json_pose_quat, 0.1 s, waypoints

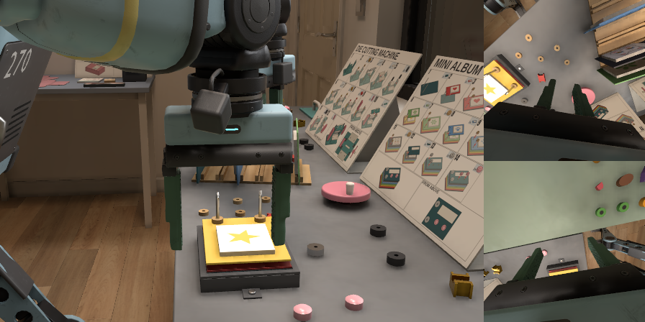R 398 -383 145, 0 -1 -100, -100 -3 0, 87. L 497 71 153, 5 1 -100, 70 71 4, 34. Base. Camera 374 -842 348, 8 96 -27, 100 -8 0
{"right": {"position": [0.398, -0.383, 0.145], "rotation": [0.004, 0.719, -0.695, 0.002], "gripper": 0.087}, "left": {"position": [0.497, 0.071, 0.153], "rotation": [0.021, 0.377, 0.926, 0.014], "gripper": 0.034}, "base": [0.000, 0.000, 0.000]}

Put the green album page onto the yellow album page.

{"right": {"position": [0.398, -0.382, 0.144], "rotation": [-0.001, 0.722, -0.691, 0.005]}, "left": {"position": [0.514, 0.102, 0.157], "rotation": [0.025, 0.483, 0.875, 0.017]}}
